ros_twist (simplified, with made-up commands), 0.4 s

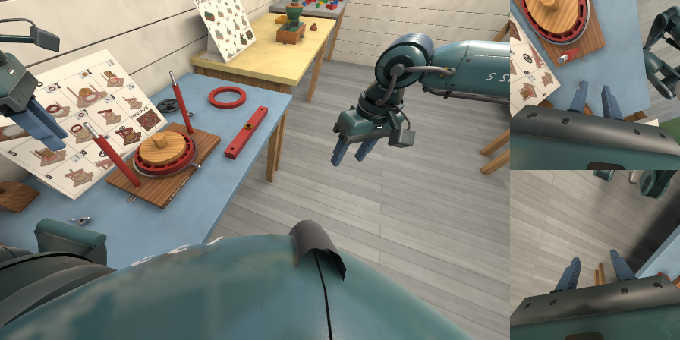R 448 -120 899, 0 1 -100, -49 87 1, 54. L 265 430 996, -3 -7 -100, -71 -70 7, 26. Base. Head 14 51. Camera 104 19 1220, 61 16 -77, 25 -97 0

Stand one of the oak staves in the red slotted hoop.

right_twist: {linear: {x: 0.000, y: 0.000, z: 0.000}, angular: {x: 0.00, y: 0.00, z: 0.00}}
right_gripper: {position: 0.054}
left_twist: {linear: {x: -0.200, y: 0.193, z: -0.097}, angular: {x: 0.25, y: 0.31, z: 0.64}}
left_gripper: {position: 0.026}
cmd_vel: {linear: {x: 0.000, y: 0.000}, angular: {z: 0.000}}
head: {pan: 0.00, tilt: 0.00}
